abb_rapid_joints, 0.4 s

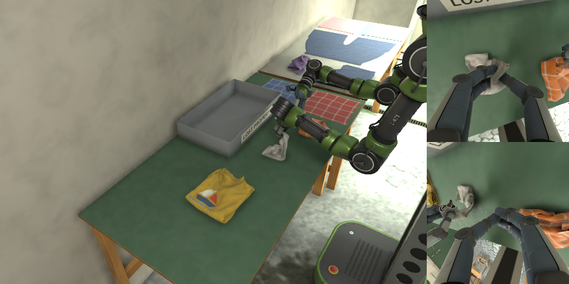R joints 4 13 83 67 -96 94, 547 -90 110, 0 44 -90, 0 -90 -44, 0, tips 0 -5 145, 12 4 146, -12 5 146. L joints -6 5 98 50 -92 80, 537 61 111, 29 -21 -94, -30 -95 12, 0, tips 0 8 145, 12 -8 146, -12 -8 146. Torso joints 698. Base. Camera 53 1164 1004, 49 -61 -62, -80 -59 -4
T_ROB_R: MoveAbsJ [3.8,12.8,83.2,66.6,-95.6,93.8], vmax, fine, tool0;
T_ROB_R: g_MoveTo 0.0;
T_ROB_R: Set_thumb [0.0,-4.7,144.7];
T_ROB_R: Set_index [11.5,3.7,146.4];
T_ROB_R: Set_middle [-11.5,4.9,145.9];
T_ROB_L: MoveAbsJ [-6.4,5.3,98.2,49.6,-92.1,79.9], vmax, fine, tool0;
T_ROB_L: g_MoveTo 0.0;
T_ROB_L: Set_thumb [0.0,7.9,144.8];
T_ROB_L: Set_index [11.5,-8.2,146.3];
T_ROB_L: Set_middle [-11.5,-8.5,146.2];
Set_torso [697.6];
Set_base [0.0,0.0,0.0];

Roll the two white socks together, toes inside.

T_ROB_R: MoveAbsJ [-5.3,15.7,75.3,68.2,-84.0,93.2], vmax, fine, tool0;
T_ROB_R: Set_thumb [0.0,-2.5,143.7];
T_ROB_R: Set_index [11.5,0.9,145.2];
T_ROB_R: Set_middle [-11.5,3.5,146.0];
T_ROB_L: MoveAbsJ [-2.2,1.9,100.0,54.4,-93.1,76.7], vmax, fine, tool0;
T_ROB_L: g_MoveTo 0.1;
T_ROB_L: Set_thumb [0.0,-4.4,139.3];
T_ROB_L: Set_index [11.5,1.8,142.4];
T_ROB_L: Set_middle [-11.5,0.7,142.6];
